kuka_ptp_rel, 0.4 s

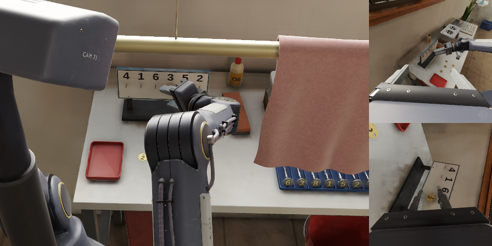R joints -57 69 -39 74 106 52 -37, 511 305 114, 14 90 -41, -18 43 88, 37. L joints 54 -28 -15 104 42 83 89, 253 429 336, 79 -22 -57, -26 -97 2, 110. Torso joints 419. Camera -147 -341 918, 54 48 -70, 70 -71 5

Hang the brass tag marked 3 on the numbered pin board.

R: PTP_REL {A1 -4.57, A2 -7.60, A3 -2.13, A4 9.39, A5 -4.86, A6 -0.52, A7 1.19}
L: PTP_REL {A1 -0.01, A2 0.10, A3 0.02, A4 -0.06, A5 0.01, A6 -0.03, A7 0.02}
